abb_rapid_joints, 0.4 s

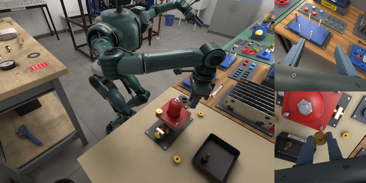R joints 104 48 -95 74 -82 98 -170, 542 -332 949, 1 1 -100, -27 96 1, 25. L joints 122 92 -99 128 -111 64 40, 464 382 1047, 84 0 -55, 0 -100 -1, 60. Torso joints 282. Base. Camera 503 -777 1354, -31 67 -67, 90 43 1
T_ROB_R: MoveAbsJ [104.5,48.0,-94.8,73.7,-81.9,97.8,-169.8], vmax, fine, tool0;
T_ROB_R: g_MoveTo 25.1;
T_ROB_L: MoveAbsJ [122.4,92.5,-98.7,128.2,-111.3,64.1,40.4], vmax, fine, tool0;
T_ROB_L: g_MoveTo 60.2;
Set_torso [281.5];
Set_base [0.0,0.0,0.0];

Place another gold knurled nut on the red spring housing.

T_ROB_R: MoveAbsJ [101.1,48.8,-95.3,75.9,-83.2,94.1,-168.5], vmax, fine, tool0;
T_ROB_R: g_MoveTo 0.2;
Set_base [0.0,0.1,0.0];
